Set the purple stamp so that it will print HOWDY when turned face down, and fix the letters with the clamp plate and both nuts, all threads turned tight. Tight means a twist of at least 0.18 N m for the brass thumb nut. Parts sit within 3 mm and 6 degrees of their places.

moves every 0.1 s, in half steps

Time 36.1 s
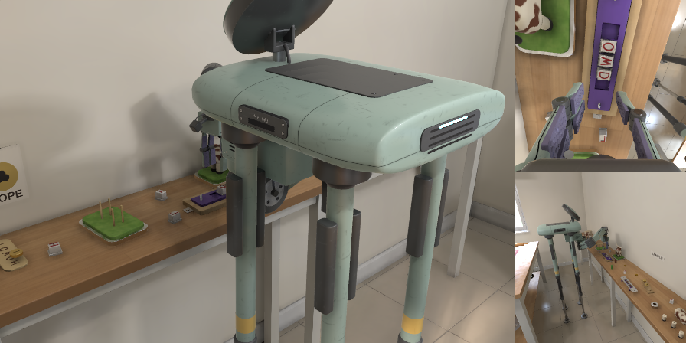C524 R464647595500600500577501436046e553603591

R398498423500464500500
R396500422499462502500
R398502423499462502500e373494562
R399502424499464502500e362504557
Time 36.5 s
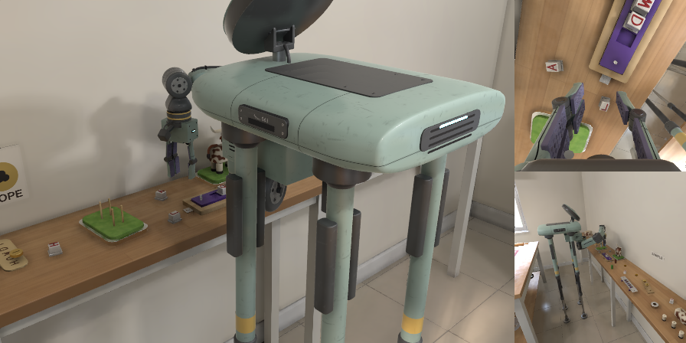C524 R443647579500600501591500459046e529597604

R399502424499464502500
R399500424499462502500e354502528
R398500423499462502500e344516521
R399502424499464502500e352512504
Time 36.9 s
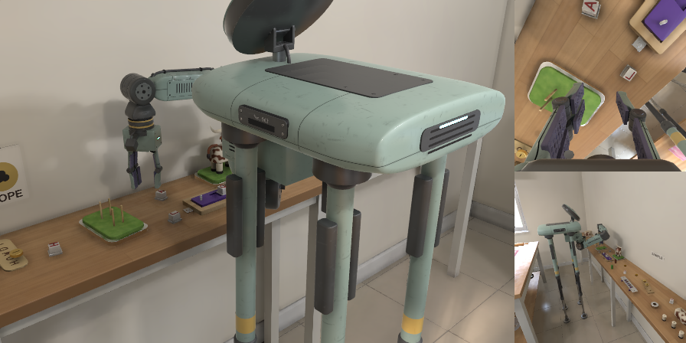C524 R421647562500600500599500486046e497598611

R398502423500464500500e359496484
R398502423500462500500e367492470
R398502426500462503500
R397502425500462503500
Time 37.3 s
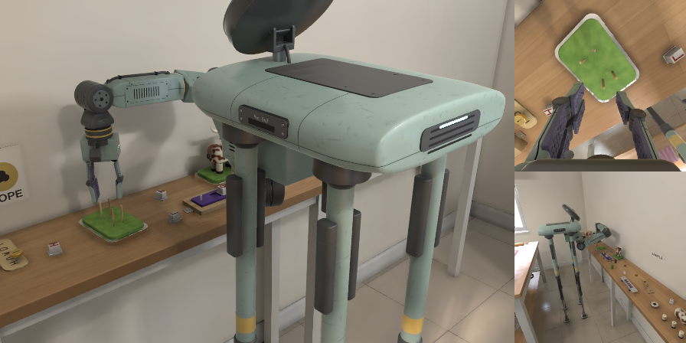C524 R400647545501600500599499514046e467597604

R398506426499464502500
R400516427499464502500e392514441
R409534434500468503500e408518443
R425548446500472503500
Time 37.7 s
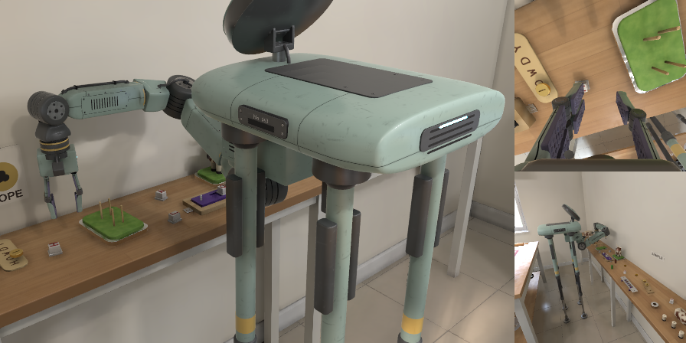C524 R379650530501600500592499538046e443599592

R451556466499478502500
R477552488499488502500
R493532500500494503500
hold
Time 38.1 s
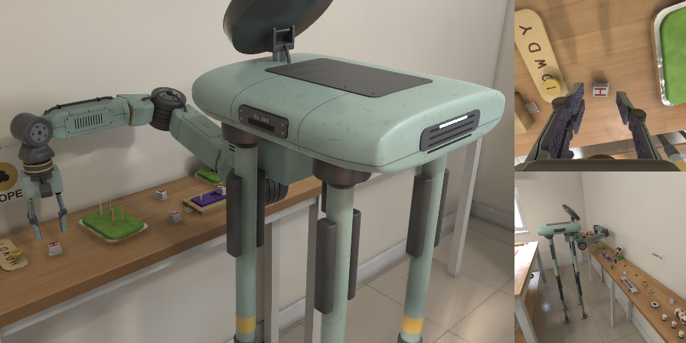C524 R372660525501600500587500548046e436605588

hold
hold
R500526500
R500548500
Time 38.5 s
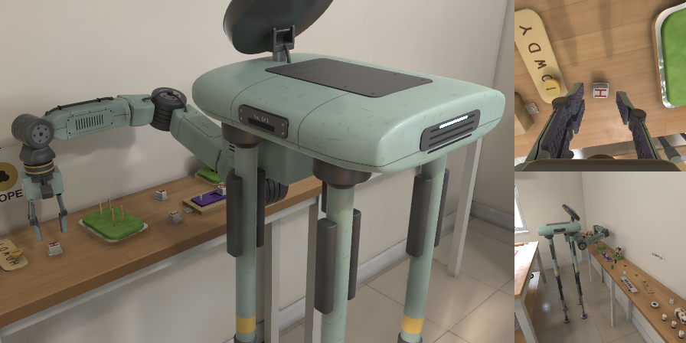C524 R373662525500600500587500549046e436606589

R502548501e500518507
R502532501498500499474e501512506
R500518500e500506503
R499510502
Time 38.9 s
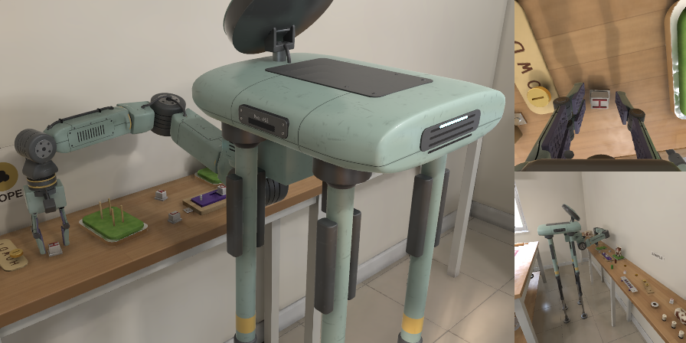C524 R373669525500600500587500548041e436610590

hold
R500500500
hold
hold
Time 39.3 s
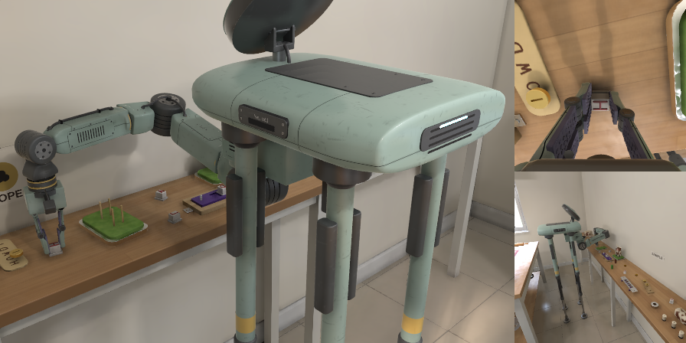C524 R373670525500600500587500548024e436610590

R500500500500502500494
hold
hold
R502466501500502500500
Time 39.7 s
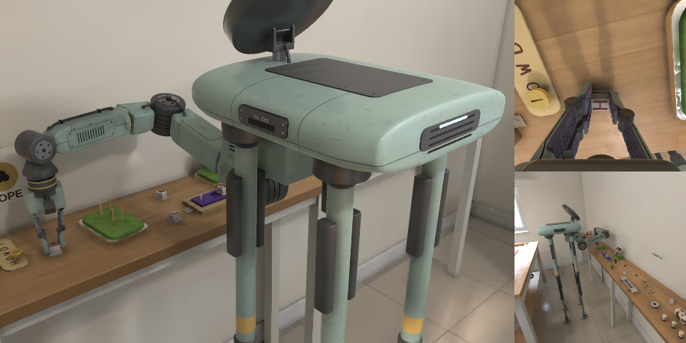C524 R373670525500600500588500548024e436610590

R508430506500506500500
R526404519500514500500e533452510
R546400535500522500500e554444521
R569418555500528500500e578452539
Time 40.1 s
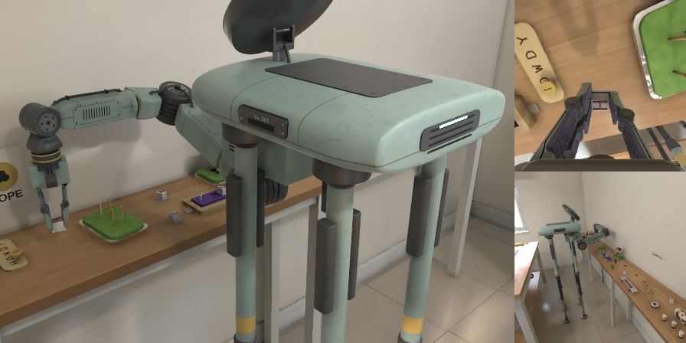C524 R378652529500600499592501539024e443601592

R588444569500532500500e599466552
R602472577500532497500e612480557
R604490578500532497500
R607498581500534497500
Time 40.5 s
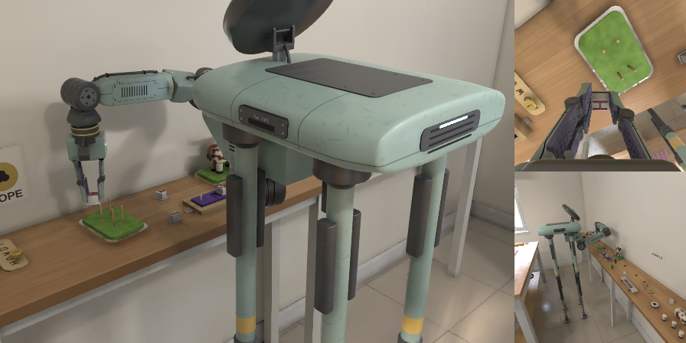C524 R398644545499600499599501517024e466596604

R607500581500534497500
R605502579500534497500
R606502582500534497500e641514519
R605502579500534497500
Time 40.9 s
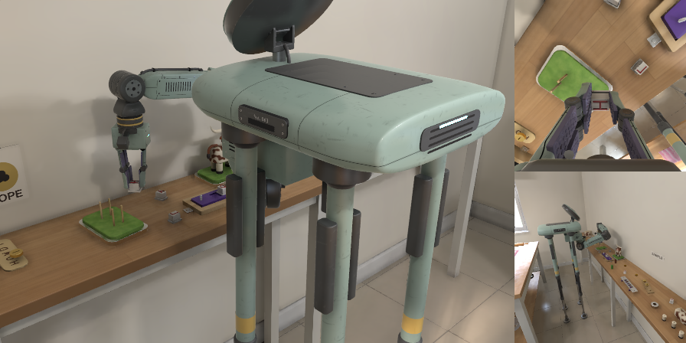C524 R420644562499600499600501491024e495599611

R607502581500534497500
R607502581501534498500
R605502579500534497500e638526469
R605502579500534497500e642502444
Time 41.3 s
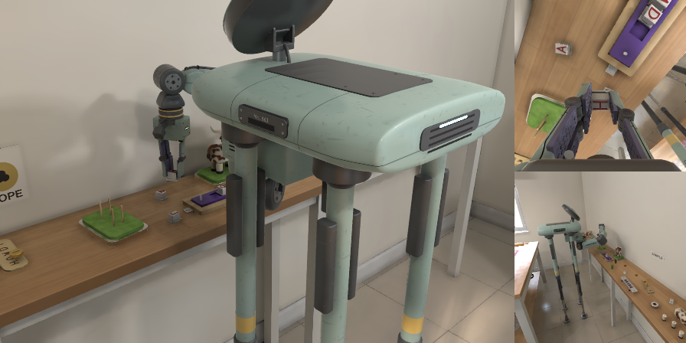C524 R443644580499600499594501466024e527605608

R604500578500532497500e633496433
R604500578501532498500e623490420
R603502580501532498500e605500421
R606508582501534498500e593494413
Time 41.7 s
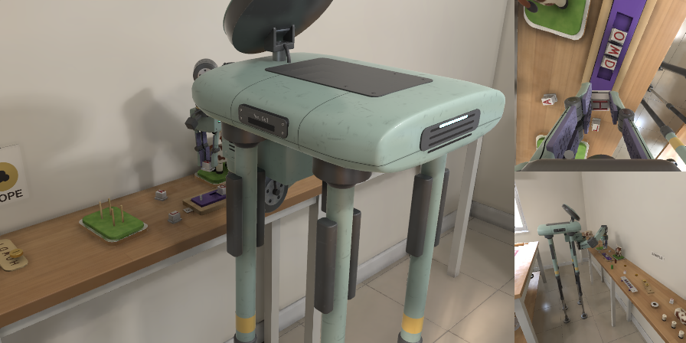C524 R465644596499600499583500445024e553605592

R603518580500534500500e580500417
R591536569501530498500e560518440
R577554558501524498500e546536459
R547560538501516498500
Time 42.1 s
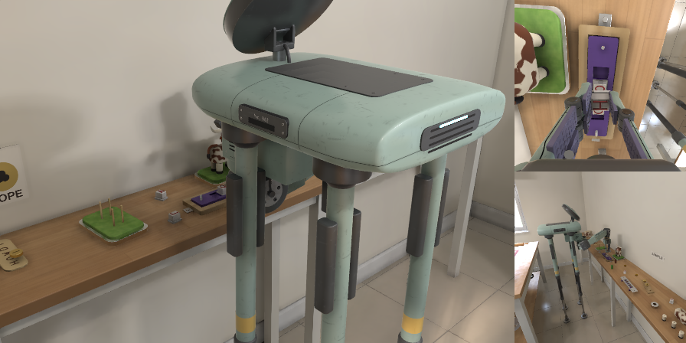C524 R485651611499600499569500428024e567609579

R520554517501510498500
R503532502
R500512500
hold
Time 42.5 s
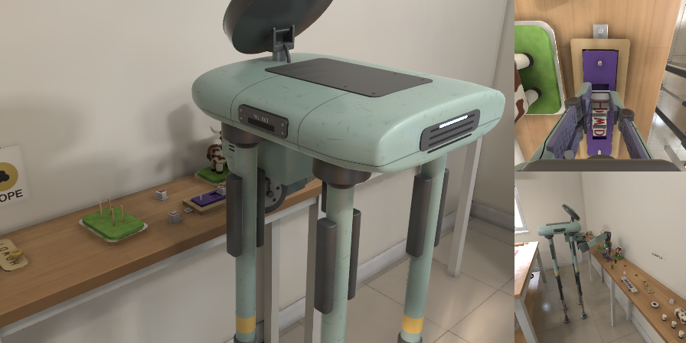C524 R488659613500600500566500425024e569612578

hold
R497518500499502502500
R497532500
R499530502499500502500
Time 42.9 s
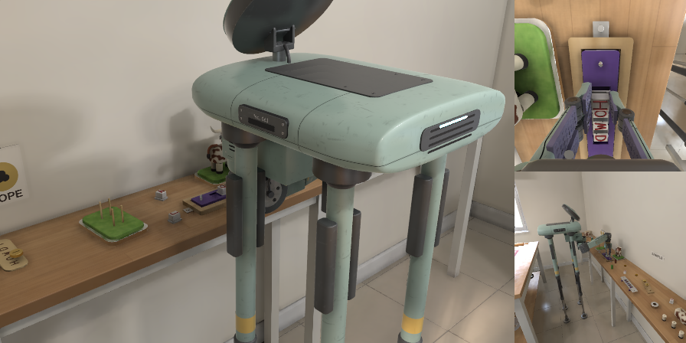C524 R487663614499600499565500424024e569614578

R500520500
R501514498
R500512500
R500510500
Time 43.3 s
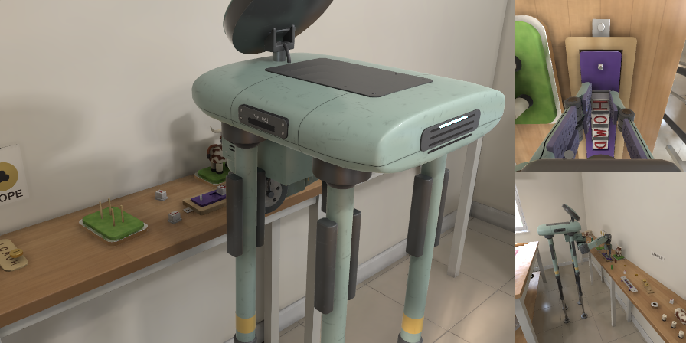C524 R487666614499600499565500424024e570616578

R500508500
R500504500
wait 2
R500502500500500500510
R500500500500500500508
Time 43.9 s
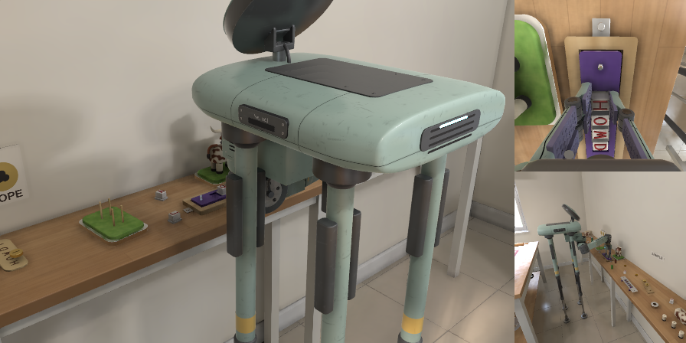C524 R487666614499600499566500424024e570617578

hold
hold
hold
hold
hold
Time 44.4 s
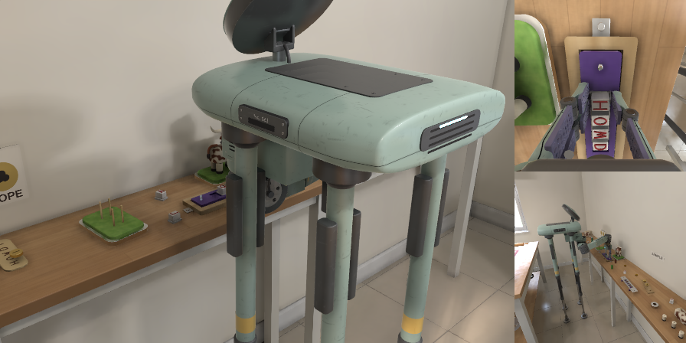C524 R487666614499600499566500424032e570617578

R500474500
R503448502500500500513e496470495
R521432516e501466486
R544434531e508472476
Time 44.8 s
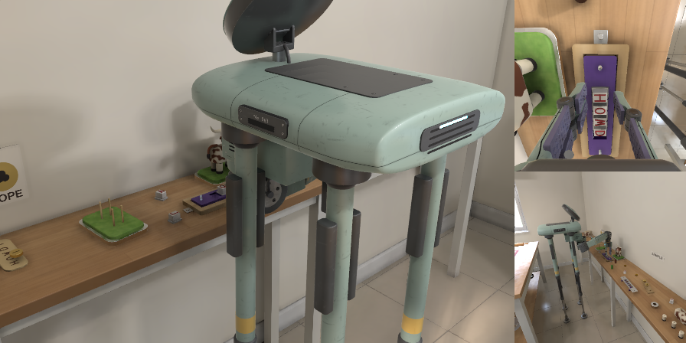C524 R490655616499600499566500424042e570612577

R573450550e515462456
R590472563e518472456
R595488564
R589496562
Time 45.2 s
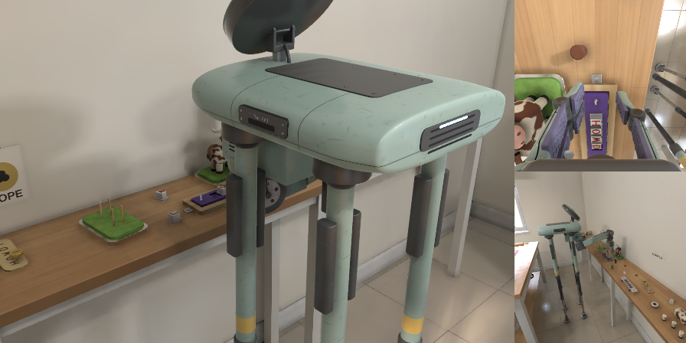C524 R509649629498600498566500424045e573608569

R571502549e506494485
R546502532e500472483
R524500515e499474484
R508500506e499490494
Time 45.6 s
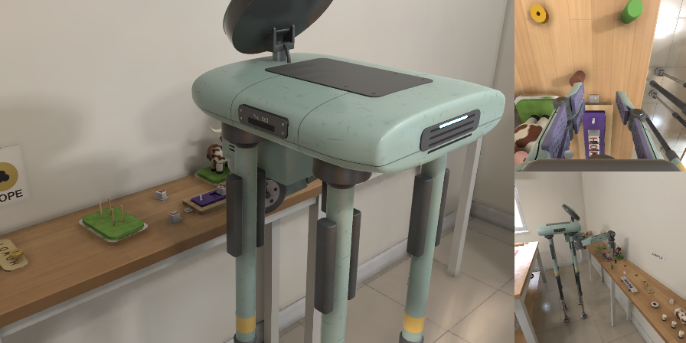C524 R518650635499600498566500424045e574606566

hold
hold
hold
B500498500
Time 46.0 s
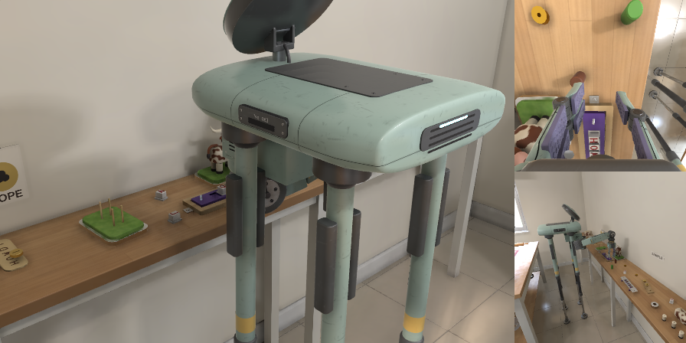C524 R518650635499600499566500424045e574605566

B500496500
B499493500
B499490500
B499486500
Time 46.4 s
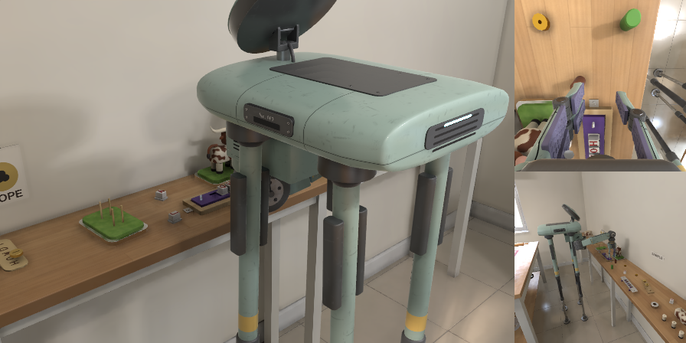C524 R520649637499600499566500424045e576605568

B499483500
B499481500
B498479500
B498476500
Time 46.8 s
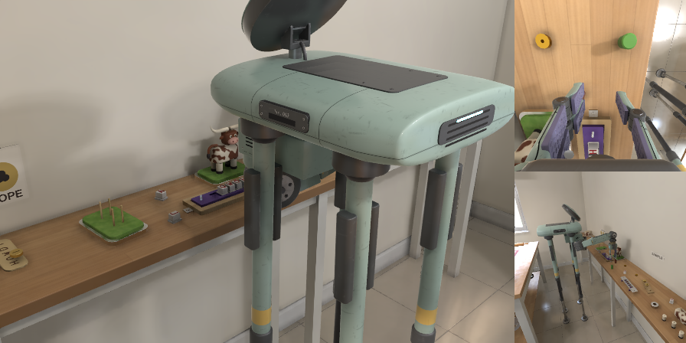C524 R527650642499600499566500424045e582605573

B498473500
B498471500
B498469500
B498466501
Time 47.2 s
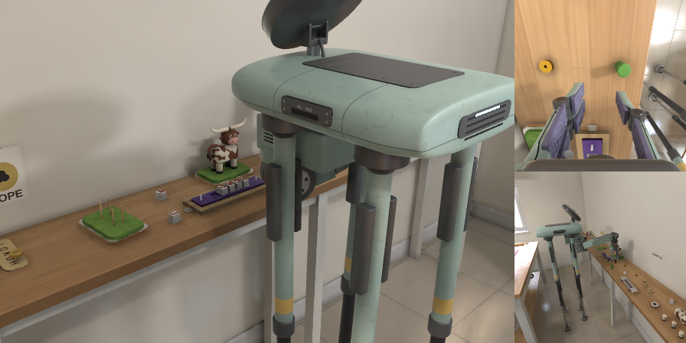C524 R538649650499600499566500424045e592605580

B498464501
B497463500
B497461500
B497459500
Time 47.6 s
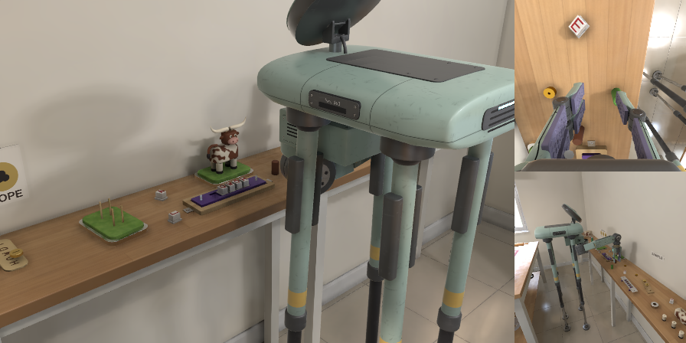C524 R551649659499600499566500425045e605605590

B497458500
B497457500
B497456500
B497455500
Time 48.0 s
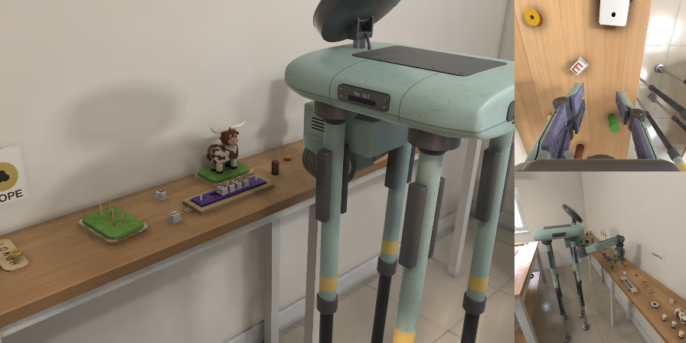C524 R565649671499600499566500425045e620605601

R500500500 B496454500
B496454501
B497454501
B497454500
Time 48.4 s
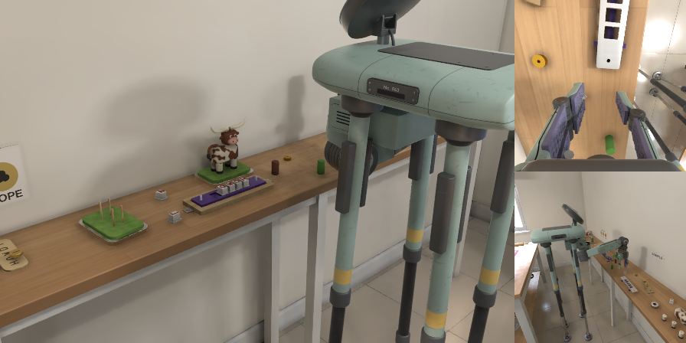C524 R581649683499600499566500425045e636605613

B497454500
B497455500
B497455500
B496457500
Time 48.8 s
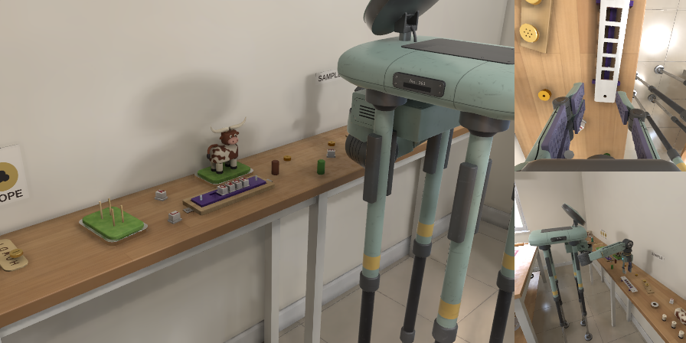C524 R597650695499600499566500425045e651605625

B496458500
B497458500
B498459500
B498461501
